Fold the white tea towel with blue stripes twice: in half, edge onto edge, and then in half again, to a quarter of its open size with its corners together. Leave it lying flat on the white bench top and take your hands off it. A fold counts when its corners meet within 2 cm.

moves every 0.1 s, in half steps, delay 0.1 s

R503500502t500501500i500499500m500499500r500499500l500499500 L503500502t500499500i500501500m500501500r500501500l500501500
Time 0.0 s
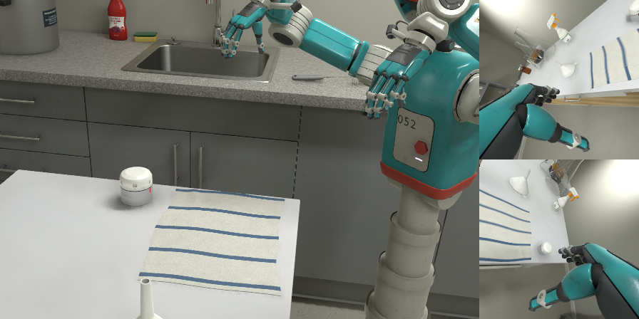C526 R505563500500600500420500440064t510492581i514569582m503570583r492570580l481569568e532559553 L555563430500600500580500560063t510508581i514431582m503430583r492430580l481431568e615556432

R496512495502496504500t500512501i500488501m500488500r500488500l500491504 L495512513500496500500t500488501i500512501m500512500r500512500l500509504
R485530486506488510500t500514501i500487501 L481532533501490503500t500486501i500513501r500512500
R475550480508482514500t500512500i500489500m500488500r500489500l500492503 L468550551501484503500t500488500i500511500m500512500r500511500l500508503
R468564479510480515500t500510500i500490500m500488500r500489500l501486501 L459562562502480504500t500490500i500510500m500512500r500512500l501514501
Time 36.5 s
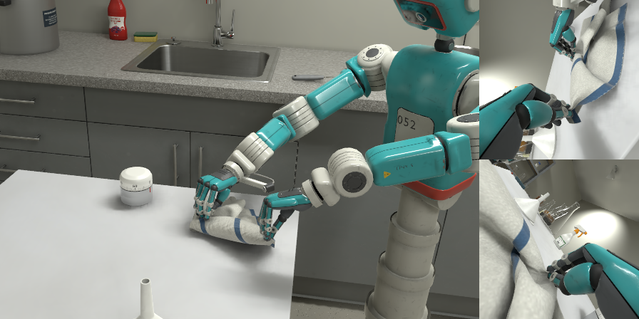C526 R490624451464582456448443436000t508526581i514530582m503530582r492528580l483529572e536606526 L516618427468592477593525471000t512473583i514466583m505469584r492472580l482470572e595577436

R505478503503500499500t502490502i500515501m500512501r500515500l499516500
R510464506511500497500t501491501i499512500m500510500
R521454512522502494500t500495501i500505500r501506500l500506498
R540460523528514491500t500498500m500503500
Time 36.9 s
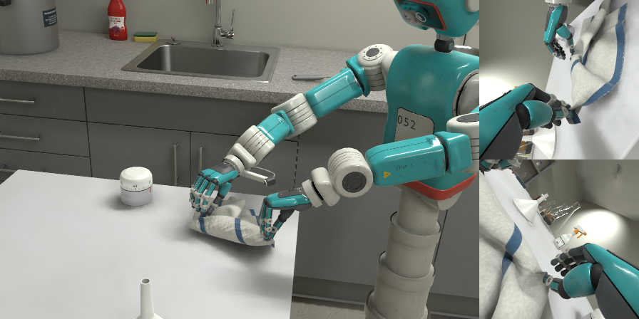C526 R491619451465585460447447434018t510517582i514545583m503544583r491544580l482545573e534601527 L516618427468592477593525471000t512473583i514466583m505469584r492472580l482470572e595577436

R555472533528526491500
R560484533520536493500e497488498
R557496529509544496500e488464497
R549512527502548501500e483444490
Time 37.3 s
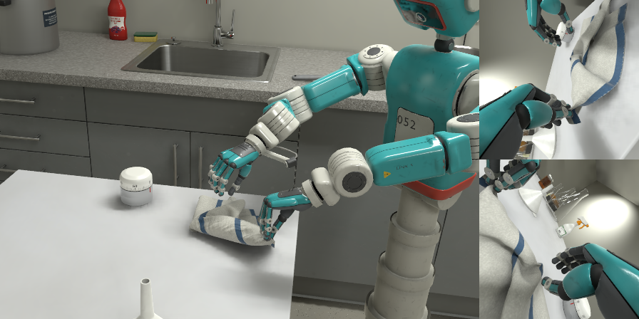C526 R501614458464592482431462438020t510516582i514546583m503546583r492546580l482547572e532597528 L516617427468592477593525471000t512473583i514466583m505469584r492472580l482470572e595577436

R540526526498546508500e490444478
R530530520496540511500e499458469
R521526515493530512500e505474468
R511516509495516509500e505488480
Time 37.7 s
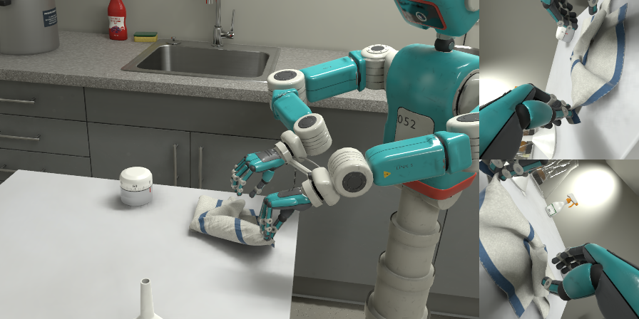C526 R508619462456590493419457460020t510516582i514546583m503546583r492546580l482547572e531589525 L516617427468592477593525471000t512473583i514466583m505469584r492472580l482470572e595577436

hold
hold
hold
hold
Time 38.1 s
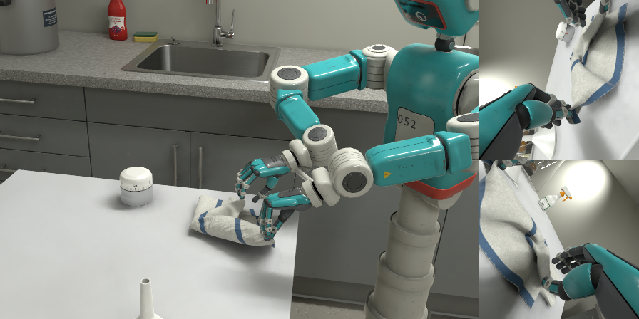C526 R509621463452588494418453467020t510516582i514546583m503546583r492546580l482547572e531587523 L516618427468592477593525471000t512473583i514466583m505469584r492472580l482470572e595577436

hold
R502500501
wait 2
R501498503
hold
R501502503
R501516503
R501532503
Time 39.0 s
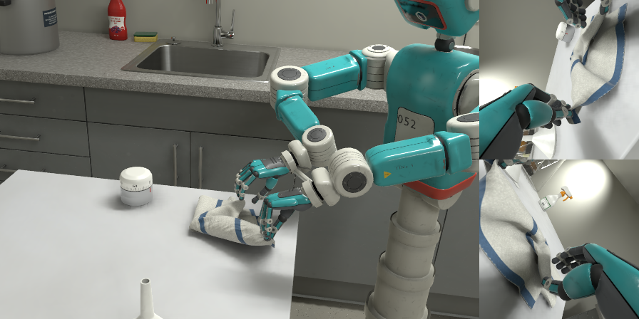C526 R509622463452588494418453467020t510516582i514546583m503546583r492546580l482547572e531588523 L516618427468592477593525471000t512473583i514466583m505469584r492472580l482470572e595577436

R502534504
R503526502
R503514502e504494486
R503508502e503490488
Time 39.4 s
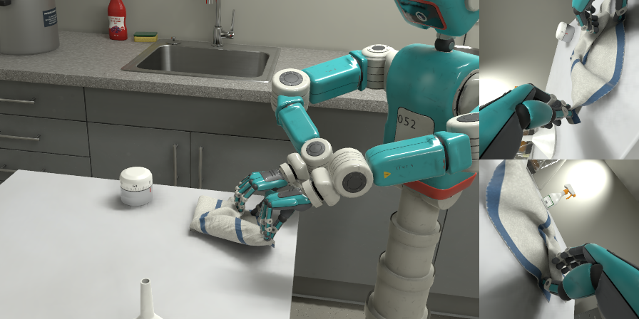C526 R509628463452588494418453467020t510516582i514546583m503546583r492546580l482547572e532588521 L516618427468592477593525471000t512473583i514466583m505469584r492472580l482470572e595577436

R509502505500502496500e501494494
R517502507503506490500e502492492
R521502508506512482500e505486484
R523500509507518476500e506484482
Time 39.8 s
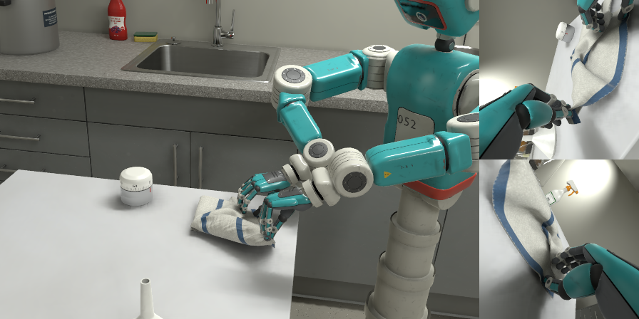C526 R512629464458591498414460470017t510519581i514546583m503546583r492546580l482547572e532586519 L516618427468592477593525471000t512473583i514466583m505469584r492472580l482470572e595577436

R521500508506522471500t500495501e505490487
R518502508506522471500
R514504508506522471500t500495501
R509504508504522470500
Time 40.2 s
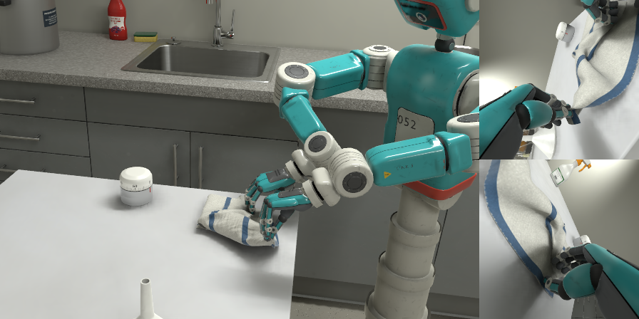C526 R516629465479598507403480483018t510518581i514546583m503546583r492546580l482547572e533584517 L516618427468592477593525471000t512473583i514466583m505469584r492472580l482470572e595577436

R503504506503520472500t500495501
R499504506503516476500t500494501
R500504504502510485500
Rt500495501
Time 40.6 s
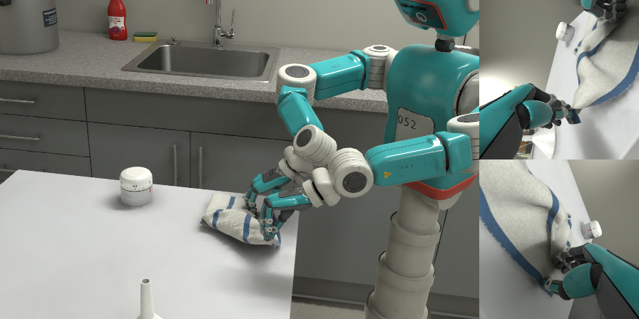C526 R516630465496599510400497494020t510516582i514545583m503546583r492546580l482547572e534584516 L516618427468592477593525471000t512473583i514466583m505469584r492472580l482470572e595577436

Ri499501500
hold
Rt501499500
R501504505499500502500t501500500
hold
R500504504501500503500i500501501
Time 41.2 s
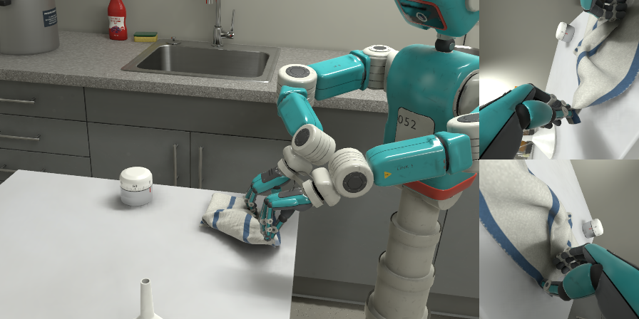C526 R516630465497599510400498495022t510514582i513546582m503546583r492546580l482547572e534584516 L516618427468592477593525471000t512473583i514466583m505469584r492472580l482470572e595577436

Rt501501500
hold
hold
Rt500506500i500495500m500495500r500495500l500495500
hold
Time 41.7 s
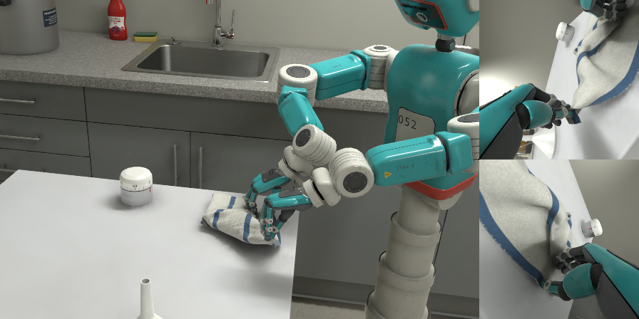C526 R516630465496599510400497495021t510514582i513545583m503546583r492546580l482547572e534584516 L516618427468592477593525471000t512473583i514466583m505469584r492472580l482470572e595578436

Rt500506500i500494500m500495500r500495500l500494500
Rt500506500i500494500m500495500r500495500l500494500
Rt500506500i501494500m500495500r500495500l500494500
Rt500506500i501493500m500495500r500495500l501494500
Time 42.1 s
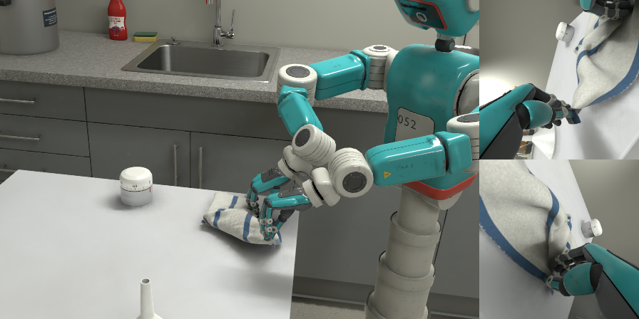C526 R516630465496599510400497496008t509522583i513539583m503539583r492539580l481539573e534584516 L516618427468592477593525471000t512473583i514466583m505469584r492472580l482470572e595578436

Rt500506500i500493499m500495500r500495500l501494499
Rt500507500i500493498m500495500r500495500l501494500
Rt500508499i500493498m500494500r500494500
Rt501505499i500497499m500494499r500495500
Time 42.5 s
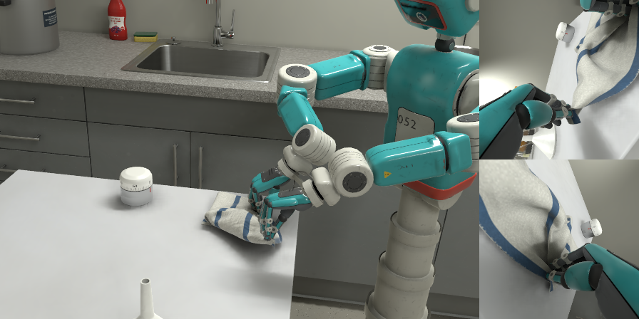C526 R516630465496599510400497496000t509525584i514534583m502534584r492533581l482532573e534584516 L516617427468592477593525471000t512473583i515466583m505469584r492472580l482470572e595578436

Rt501511497i499496498m501498498
Rt502517494i498493497m501496497
Rt503523491i498490496m501495497
Rt503523491i499490496
